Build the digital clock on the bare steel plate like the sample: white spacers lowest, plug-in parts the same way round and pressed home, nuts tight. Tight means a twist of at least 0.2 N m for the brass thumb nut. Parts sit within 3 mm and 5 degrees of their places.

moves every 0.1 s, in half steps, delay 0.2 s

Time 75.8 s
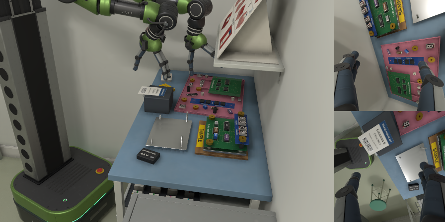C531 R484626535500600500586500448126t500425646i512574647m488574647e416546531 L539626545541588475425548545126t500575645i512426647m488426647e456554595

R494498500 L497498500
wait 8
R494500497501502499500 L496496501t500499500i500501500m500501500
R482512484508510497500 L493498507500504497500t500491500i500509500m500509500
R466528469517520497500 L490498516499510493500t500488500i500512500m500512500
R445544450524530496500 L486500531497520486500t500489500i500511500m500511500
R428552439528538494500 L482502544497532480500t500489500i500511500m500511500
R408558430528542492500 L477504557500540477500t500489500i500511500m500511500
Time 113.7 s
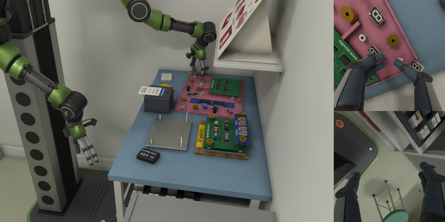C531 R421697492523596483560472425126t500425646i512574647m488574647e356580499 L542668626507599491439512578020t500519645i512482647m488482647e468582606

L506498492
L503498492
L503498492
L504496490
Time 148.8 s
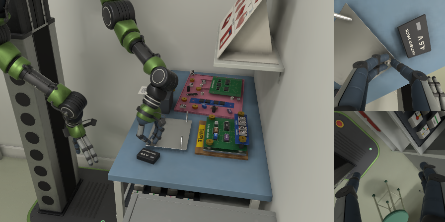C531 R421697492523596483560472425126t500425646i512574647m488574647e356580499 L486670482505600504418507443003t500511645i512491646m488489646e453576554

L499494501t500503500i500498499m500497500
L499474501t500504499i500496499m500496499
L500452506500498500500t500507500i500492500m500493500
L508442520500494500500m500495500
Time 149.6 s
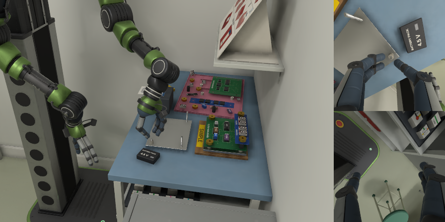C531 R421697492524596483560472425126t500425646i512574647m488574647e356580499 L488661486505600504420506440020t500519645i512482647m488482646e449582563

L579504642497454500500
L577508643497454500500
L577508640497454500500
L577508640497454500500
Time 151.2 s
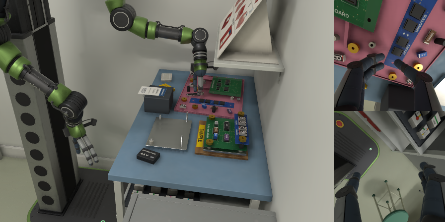C531 R422697492523596483560472425126t500425646i512574647m488574647e356580499 L539665576500600499512499401021t500520645i512481647m488482646e454588599

L508500517
hold
hold
hold
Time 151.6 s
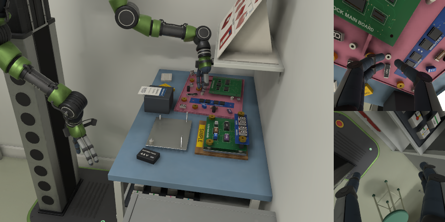C531 R422697492523596483560472425126t500425646i512574647m488574647e356580499 L543666583500600499519499402021t500520645i512481647m488482646e456588600

hold
hold
L497498497
hold
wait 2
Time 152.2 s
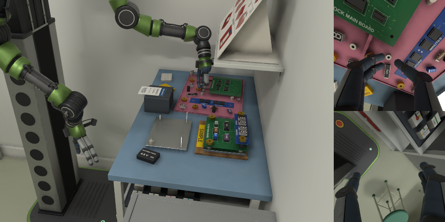C531 R421697492523596483560472425126t500425646i512574647m488574647e356580499 L543666583500600500519500402021t500520645i512481647m488482646e456588600

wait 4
L500508500t500498500i500501500m500501500
L499518501t500495498i500504499m500503499
L499526501501498499500t500499500i500501500m500501500
L499530501t500497499i500503499m500503499
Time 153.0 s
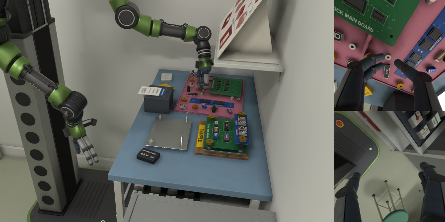C531 R421697492523596483560472425126t500425646i512574647m488574647e356580499 L543667583500600500519500402018t500518645i512482646m488483646e456587600

L499524501t500501500i500501500m500500501
L497518500500500500500t500497499i500503499m500502499
Lt500502501i500499501m500499501
L499504499
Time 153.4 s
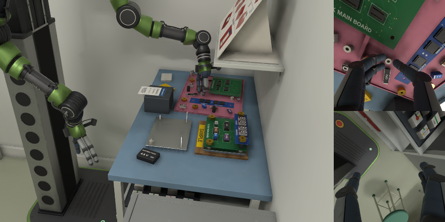C531 R422697492523596483560472425126t500425646i512574647m488574647e356580499 L543671583500600500519500402015t500516644i512485646m488484646e457587600

hold
hold
hold
Lt500496500i500505500m500505500
hold
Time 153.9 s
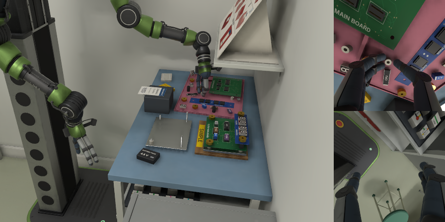C531 R421697492523596483560472425126t500425646i512574647m488574647e356580499 L543672583500600500519500402016t500517645i512484647m488484646e458587600

Lt500496500i500505500m500505500
Lt500496500i500505500m500505500
Lt500496500i500505500m500505500
Lt500501500i500505500m500505500
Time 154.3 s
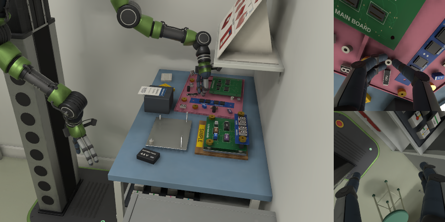C531 R421697492523596483560472425126t500425646i512574647m488574647e356580499 L543672583500600500519500402008t500514645i512489647m488488646e458587600

Lt500498499i500502499m500501499
Lt500495498i500503498m500503498
Lt500490496i500504497m500504497
Li500505498m500505498
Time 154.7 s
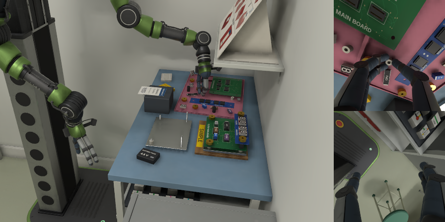C531 R421697492523596483560472425126t500425646i512574647m488574647e356580499 L543672583500600500519500402005t500513645i512491647m488491646e458587600

hold
Li500506498m500506498
Lt500493498
hold
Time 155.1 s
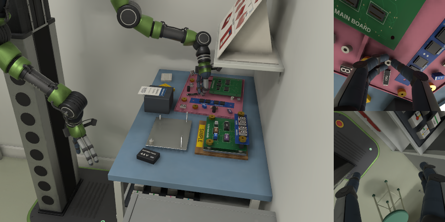C531 R421697492523596483560472425126t500425646i512574647m488574647e356580499 L543672583500600500519500402003t500511644i512491646m488491646e458587600

hold
L493476493
L486454480500498500500
L468438445500494500500
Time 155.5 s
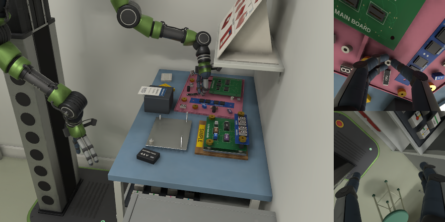C531 R421697492523596483560472425126t500425646i512574647m488574647e356580499 L542671583500600500519500402003t500511645i512491646m488490646e458587600

L445442408500488500500
L428452380500484500500
L421460367500482500500
L421468364500482500500
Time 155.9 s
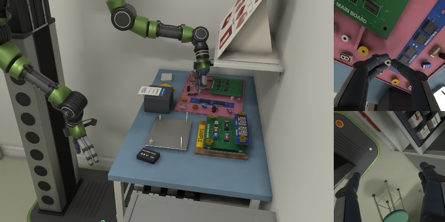C531 R421697492523596483560472425126t500425646i512574647m488574647e356580499 L535662570500600500525500403003t500511645i512491646m488490646e446591597

L421470364500484500500
L418474367499484501500
L414478371499482501500
L401490381499482501500
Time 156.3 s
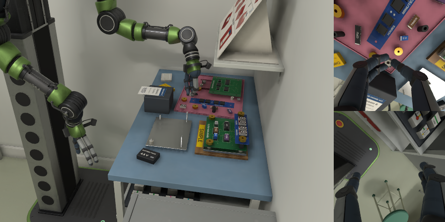C531 R421697492523596483560472425126t500425646i512574647m488574647e356580499 L522657547500600501534501406003t500511645i512491646m488490646e436593594

L390506395500482500500
L386524425499486499500
L393538452497488500500
L411540476497490500500
